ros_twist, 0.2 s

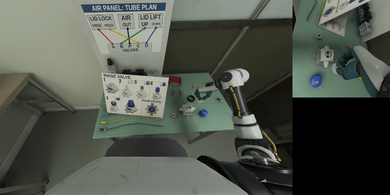R 422 -367 993, -7 -17 -98, 44 88 -18, 3, tips 15 36 124, 24 51 125, 6 56 125, -10 41 58, -21 41 52. Base. Camera 63 -6 1533, 56 0 -83, 0 -100 0

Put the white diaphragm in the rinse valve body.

twist: {linear: {x: -0.052, y: 0.177, z: -0.013}, angular: {x: -0.31, y: 0.15, z: 0.31}}
gripper: {position: 0.000}
thumb: {thumb_x: 0.000, thumb_y: 0.006, thumb_z: 0.000}
index: {index_x: -0.004, index_y: -0.006, index_z: -0.002}
middle: {middle_x: 0.000, middle_y: 0.000, middle_z: 0.000}
ring: {ring_x: -0.005, ring_y: 0.004, ring_z: -0.002}
little: {little_x: 0.001, little_y: 0.004, little_z: -0.006}
cmd_vel: {linear: {x: 0.000, y: 0.000}, angular: {z: 0.00}}
